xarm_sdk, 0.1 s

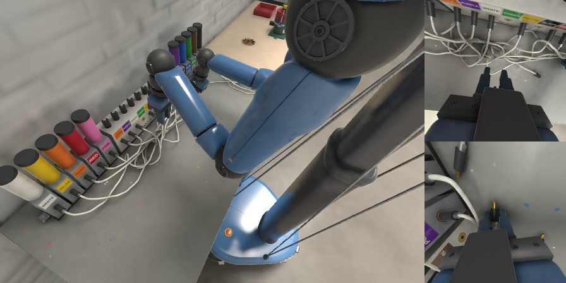R 526 -187 860, 31 6 -95, -95 7 -30, 21. L 465 93 985, 14 0 -99, 3 -100 0, 24. Base. Camera 99 460 1507, 25 -55 -80, -88 -47 5
right.set_servo_cartesian([525.8, -186.9, 859.9, -162.4, 4.6, -92.8])
right.set_gripper_position(191)
left.set_servo_cartesian([465.1, 92.5, 984.7, 179.8, -8.0, 2.0])
left.set_gripper_position(219)
base.move(0.0, 0.0, 0.0)

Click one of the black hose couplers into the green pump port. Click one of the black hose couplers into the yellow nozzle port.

right.set_servo_cartesian([525.9, -187.0, 859.6, -162.4, 4.6, -92.3])
right.set_gripper_position(1)
left.set_servo_cartesian([465.3, 92.6, 984.6, 179.8, -8.0, 2.0])
base.move(0.0, -0.1, 0.0)
